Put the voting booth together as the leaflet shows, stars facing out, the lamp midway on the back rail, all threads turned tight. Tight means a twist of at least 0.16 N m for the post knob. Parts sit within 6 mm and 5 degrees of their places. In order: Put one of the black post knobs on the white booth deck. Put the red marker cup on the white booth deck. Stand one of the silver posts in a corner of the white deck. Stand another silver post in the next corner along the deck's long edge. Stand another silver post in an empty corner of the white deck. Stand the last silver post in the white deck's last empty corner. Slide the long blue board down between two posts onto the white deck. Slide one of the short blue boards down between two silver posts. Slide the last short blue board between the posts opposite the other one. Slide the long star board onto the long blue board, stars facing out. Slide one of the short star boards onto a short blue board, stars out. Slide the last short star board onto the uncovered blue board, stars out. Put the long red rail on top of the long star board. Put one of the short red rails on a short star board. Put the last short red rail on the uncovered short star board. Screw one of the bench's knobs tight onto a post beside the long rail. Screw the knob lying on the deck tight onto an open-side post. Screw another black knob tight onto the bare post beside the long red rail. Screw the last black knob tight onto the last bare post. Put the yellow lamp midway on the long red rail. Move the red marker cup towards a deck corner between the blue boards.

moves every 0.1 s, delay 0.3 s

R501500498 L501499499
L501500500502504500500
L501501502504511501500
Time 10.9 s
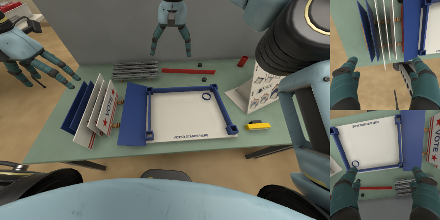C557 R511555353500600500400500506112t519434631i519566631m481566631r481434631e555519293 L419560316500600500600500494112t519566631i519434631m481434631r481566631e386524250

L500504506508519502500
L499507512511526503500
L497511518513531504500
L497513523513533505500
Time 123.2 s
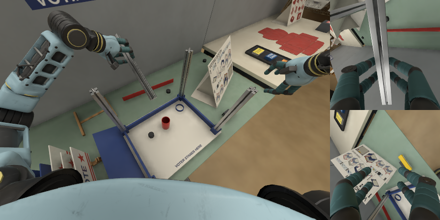C557 R612577335510585552495552415056t519463631i519536631m481536631r481464631e634549238 L465570370537565566417555492018t519513630i519478631m481482631r481516630e396568284

L516496502509507503500
hold
hold
hold
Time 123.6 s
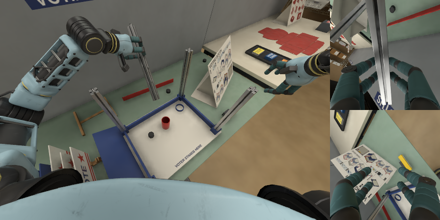C557 R612577335510585552495552415056t519463631i519536631m481536631r481464631e634549238 L477567373542554573412545517018t519512630i519478631m481482631r481516630e400569288

hold
hold
hold
L498499499
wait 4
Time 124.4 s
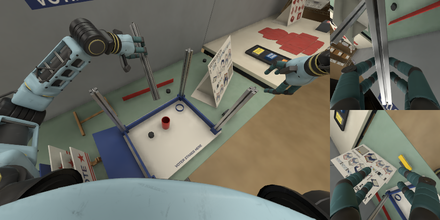C557 R612577335510585552495552415056t519463631i519536631m481536631r481464631e634549238 L478566373543553573413544520018t519512630i519478631m481482631r481516630e401570288

B496501498
B489502495
B480504492
B471505489
B463507486
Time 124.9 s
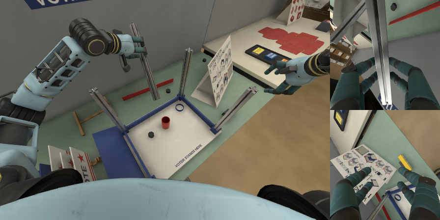C557 R612577335510585551495552415056t519463631i519536631m481536631r481464631e634549238 L478567373543553573413544520018t519513630i519478631m481482631r481516630e400570287

B456509482
B450510480
B444511477
B439513475
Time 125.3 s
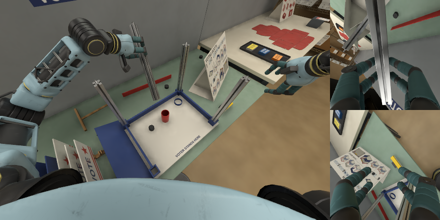C557 R612576335510585552495552415056t519463631i519536631m481536631r481464631e634549240 L478566373543553573412544520018t519512630i519478631m481482631r481516630e400570289

B435514473
B431514473
B429515472
B428515471
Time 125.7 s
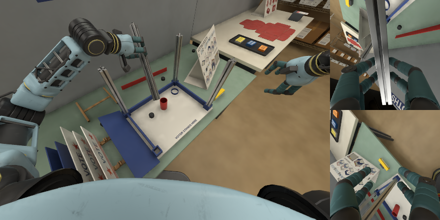C557 R612577335510585552495552415056t519463631i519536631m481536631r481464631e633549237 L478566373543553573412544520018t519512630i519478631m481482631r481516630e400570287

B428515470
B428515471
B430515472
B433514473
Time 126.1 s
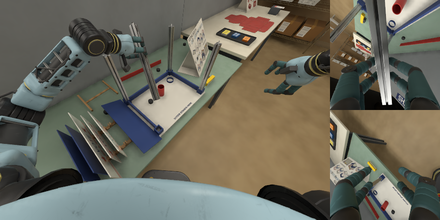C556 R612576335510585552495553415056t519463631i519536631m481536631r481464631e634549243 L478566373543553573413544520018t519512630i519478631m481482631r481516630e401570291

B437513474
B441512476
B446511478
B453510481
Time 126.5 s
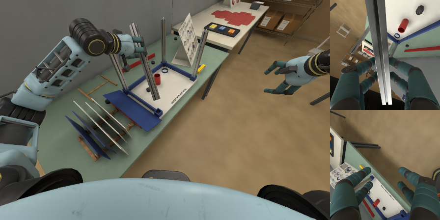C556 R612576336510585552495553415056t519463631i519536631m481536631r481464631e634549243 L478566373543552573413544520018t519512630i519478631m481482631r481516630e401570291

B460508484
B468506487
B476505490
B484503494
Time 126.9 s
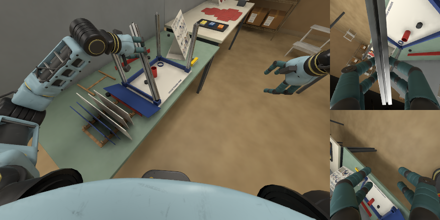C556 R612576336510585552495553415056t519463631i519536631m481536631r481464631e634549242 L478566374543552573413544520018t519512630i519478631m481482631r481516630e401570290

B492501497
hold
hold
Lt499476487i500540476
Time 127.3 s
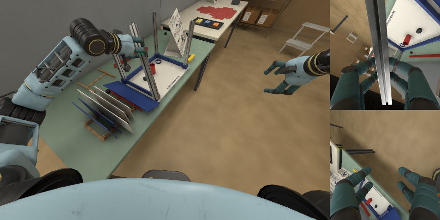C556 R612576336510585552495553415056t519463631i519536631m481536631r481464631e634549239 L478566374543552573413544520018t519512630i519478631m481482631r481516630e401570289

hold
hold
hold
hold
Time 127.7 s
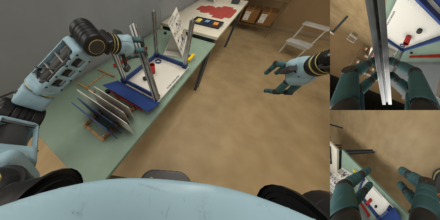C557 R612577335510585552495552415056t519463631i519536631m481536631r481464631e634549238 L478567373543553573412544520018t518513630i519478630m481481631r481516630e401570288

hold
hold
hold
L507498499505503502500
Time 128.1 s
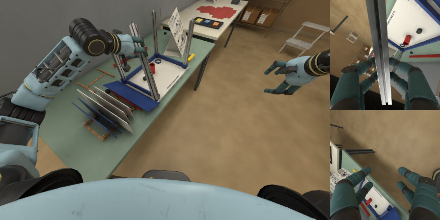C557 R612577335510585552495552415056t519463631i519536631m481536631r481464631e634549238 L478566373543553573413544520018t518513630i519478630m481481631r481516630e401570288

L516497501511506505500
L528497502518510509500
L536498503524513512500
L539501502528514514500
L539504501531513516500
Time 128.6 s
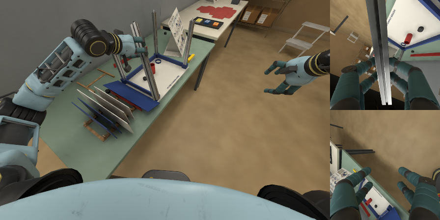C556 R612576335510585552495552415056t519463631i519536631m481536631r481464631e634549238 L480566374544550574412541524018t518513630i519478630m481481631r481516630e401570288

L535510500532512516500
L530516499532510516500
L523527497526508514500
L516536497519506511500
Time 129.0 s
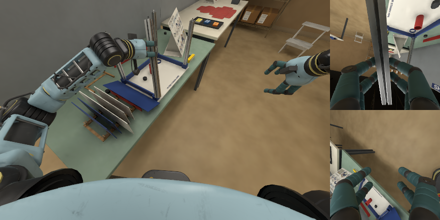C557 R612577335510585552495552415056t519463631i519536631m481536631r481464631e634549238 L491566375549535580413518545018t518513630i519478630m481481631r481516630e405573291

L511539497511503508500
L507535498
L504524498
L502512499500500501500
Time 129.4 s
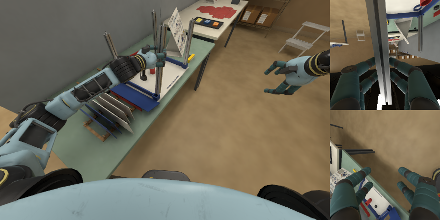C557 R612577335510585552495552415056t519463631i519536631m481536631r481464631e634549238 L500573375552519583417488554018t518513630i519478630m481481631r481516630e408580290

hold
hold
hold
hold
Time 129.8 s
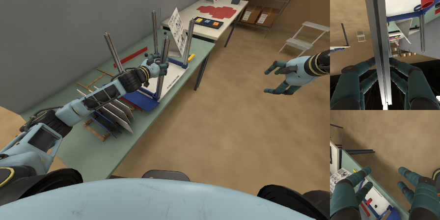C557 R612577335510585552495552415056t519463631i519536631m481536631r481464631e634549238 L502582375552517584418483555018t518513630i519478630m481481631r481516630e410586288

L499502500506502502500
L500505500510503503500
L501508500510503504500
L503508500506502503500
L504506500
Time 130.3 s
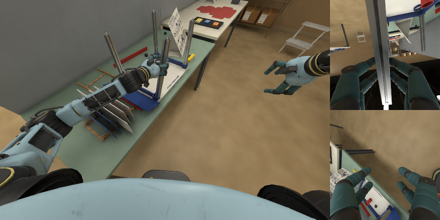C557 R612577335510585552495552415056t519463631i519536631m481536631r481464631e634549238 L502582376552517584418482555018t518513630i519478630m481481631r481516630e410586288

L506506501
L507505502500500501500
L506505502
L502504502500500500500
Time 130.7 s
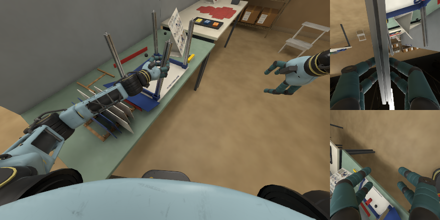C556 R612577335510585552495553415056t519463631i519536631m481536631r481464631e634549238 L503584376554511583421474555018t518513630i519478630m481482631r481516630e411588287

L498504500500500498500
L494505499501500497500
L491507499501500495500t501476487i500538477
L486507498501500493500
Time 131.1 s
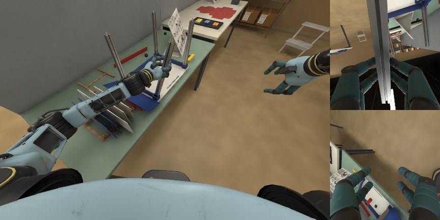C556 R612577336510585552495552415056t519463631i519536631m481536631r481464631e634549239 L505584377554512583421473555018t518513630i519479630m481481631r481516630e413588289

L481507498502500491500
L476508497502500490500t501474485i500538478m500541474
L475509496502500489500
L474510496501499489500
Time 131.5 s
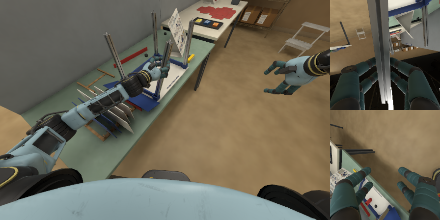C556 R612577336510585552495553415056t519463631i519536631m481536631r481464631e633549239 L503584376555508583420476555018t518513630i519479630m481482631r481516630e412590287

L475512497501499489500
L475513497501499489500
L477515498501500489500
L482516499
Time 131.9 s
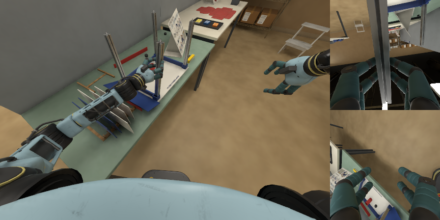C556 R612577336510585552495553415056t519463631i519536631m481536631r481464631e634549239 L496584375556500583418484555018t518513630i519479630m481482631r481516630e408594281

L489518500
L495522501499499499500
L498526502
L499529503
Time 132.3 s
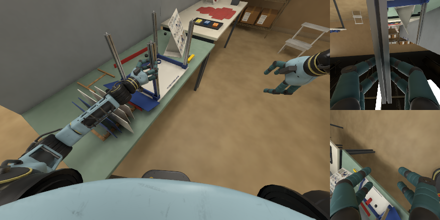C556 R612576336510585552495553415056t519463631i519536631m481536631r481464631e634549240 L490584374555491583417492555018t518513630i519479630m481482631r481516630e408599273

L499532504
L499503506499500500500
L499502506
R499502506
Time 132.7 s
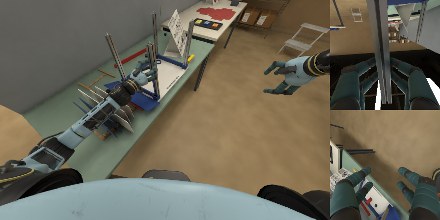C556 R612576336510585552495553415056t519463631i519536631m481536631r481464631e634549241 L489585374555489583417492554018t518513630i519479630m481482631r481517631e409602273

hold
hold
hold
L499502500
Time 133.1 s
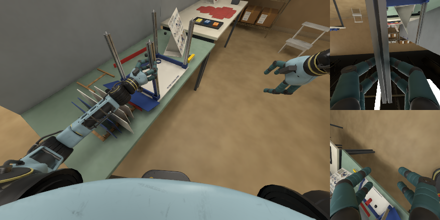C556 R612577336510585552495552415056t519463631i519536631m481536631r481464631e634549239 L489584374555490583417492555018t519513629i519479630m481482631r481517631e409601271

L499501500
hold
L499499499
hold
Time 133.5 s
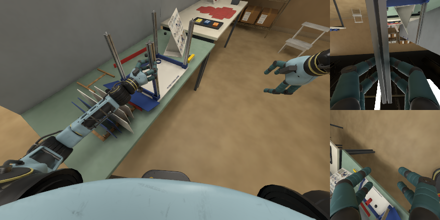C556 R612576336510585552495553415056t519463631i519536631m481536631r481464631e634549239 L489585374555490583417492555018t519513629i519479630m481482631r481517631e408600271

L501495500501500500500
L503491500501500502500
L507490501500500504500
L510493501499500506500
L512496501498499508500
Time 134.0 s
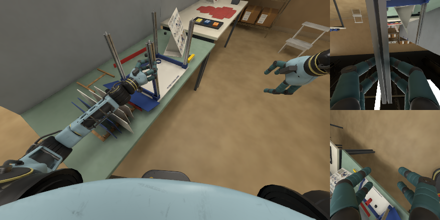C556 R612577336510585552495552415056t519463631i519536631m481536631r481464631e634549238 L489584373555491583417492555018t519513629i519479630m481482631r481516631e408600271

L513498502497499509500
L513498502497500509500
L513498502497500509500
L513498502497500509500
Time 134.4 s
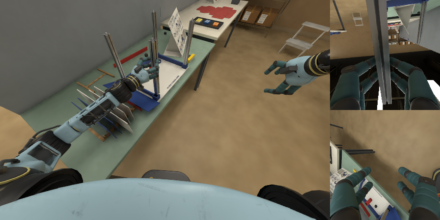C556 R612577335510585552495552415056t519463631i519536631m481536631r481464631e634549238 L492582374555494583417488555018t519513629i519479630m481482631r481516631e407596275

L514499502497500510500
L514499502497500510500
L514498502497500510500
L510498501498500507500
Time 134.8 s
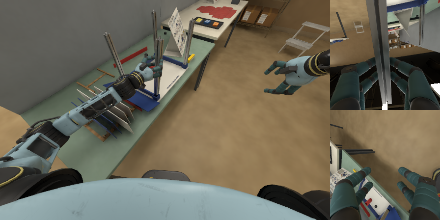C557 R612577335510585552495552415056t519463631i519536631m481536631r481464631e634549238 L496582375555502583418482555018t519513629i519479630m481482631r481516631e407591281

hold
hold
hold
Lt500475486
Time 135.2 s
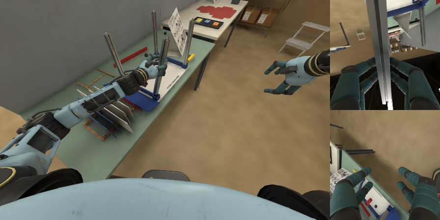C557 R612577335510585552495552415056t519463631i519536631m481536631r481464631e634549238 L501582376554511583420475555018t519513629i519479630m481482631r481516631e409586286

hold
L500501499499500501500
L501504499498501502500
L503507499497502503500
L504509499498502503500
L505509500499501503500
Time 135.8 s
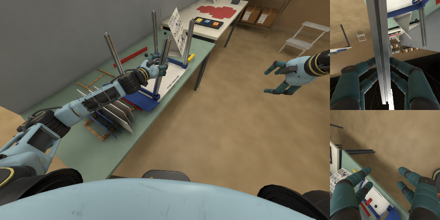C557 R612577335510585552495552415056t519463631i519536631m481536631r481464631e634549238 L502582376554512583421474555018t519513629i519479630m481482631r481516631e409585287

L506507500
L507503500
L507500500
L506499500
